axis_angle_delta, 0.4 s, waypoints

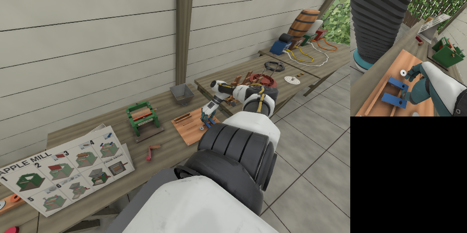R 180 -595 825, -10 4 -99, 36 93 0, 32, tips 15 23 124, 24 70 126, 6 70 125, -10 40 67, -21 39 59. Base. Head -50 51. Camera 43 -66 1495, 39 -48 -79, -77 -64 1

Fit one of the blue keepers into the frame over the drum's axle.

position: 0.1 0.2 -3.0; rotation: -0.54 0.83 0.10 0.6; gripper: 3.2; thumb: 0.0 0.0 0.0; index: 0.0 0.0 0.0; middle: 0.0 0.0 0.0; ring: -0.1 0.0 0.0; little: 0.0 0.0 0.0
base: 0.0 0.0 0.0
head: 0.1 0.0
